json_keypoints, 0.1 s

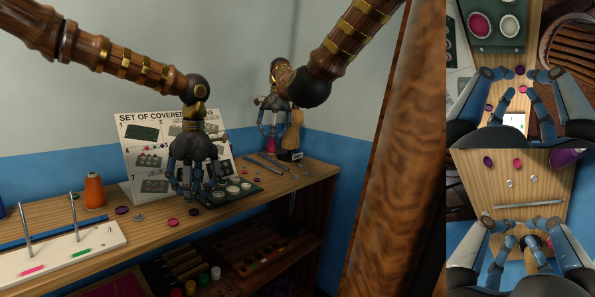R 702 -399 160, 0 0 -100, 75 -66 0, 36, tips 0 -28 179, 28 0 179, 0 28 179, -28 0 179. L 472 65 77, 0 0 -100, -56 -83 0, 43, tips 0 31 179, 31 0 179, 0 -31 179, -31 0 179. Base. Camera -100 281 392, 84 -45 -29, -46 -89 4
{"right": {"points": [702.3, -399.5, 280.3, 681.0, -380.9, 160.3, 723.6, -417.9, 160.3], "thumb": [0.0, -27.9, 179.1], "index": [28.2, -0.2, 178.9], "middle": [0.0, 28.1, 178.8], "ring": [-27.7, -0.1, 179.0]}, "left": {"points": [471.4, 65.3, 197.2, 454.0, 39.1, 77.2, 489.2, 91.4, 77.2], "thumb": [0.0, 31.4, 178.9], "index": [31.1, 0.2, 179.0], "middle": [0.1, -31.3, 178.9], "ring": [-31.2, 0.1, 179.0]}, "base": [0.0, 0.0, 0.000]}

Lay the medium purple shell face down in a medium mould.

{"right": {"points": [702.1, -399.3, 280.4, 680.7, -380.4, 160.5, 723.6, -417.7, 160.4], "thumb": [0.0, -28.3, 179.5], "index": [28.5, -0.2, 179.0], "middle": [0.0, 28.4, 178.9], "ring": [-28.1, -0.1, 179.1]}, "left": {"points": [474.2, 61.3, 154.7, 456.7, 35.5, 34.7, 491.8, 87.6, 34.8], "thumb": [0.0, 30.7, 178.9], "index": [31.3, 0.2, 178.9], "middle": [0.1, -30.7, 178.9], "ring": [-30.6, 0.1, 178.9]}}
